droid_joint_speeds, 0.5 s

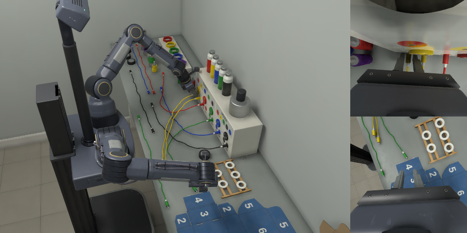R joints 91 43 75 89 -33 75 -91, 385 -454 159, 13 45 -88, 96 -28 0, 24. L joints 24 48 20 90 -69 26 38, 619 283 56, 47 -1 -89, -2 -100 0, 22. Torso joints 584. Base. Camera 19 -1293 1301, 22 73 -65, 96 -29 0

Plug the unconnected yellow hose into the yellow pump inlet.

[0.00, 0.00, 0.00, 0.00, 0.00, 0.00, 0.00, 0.78, -0.20, -0.08, -0.40, 0.24, -1.13, -0.46, 1.27, 0.80, 0.001, 0.000, 0.000, 0.000]
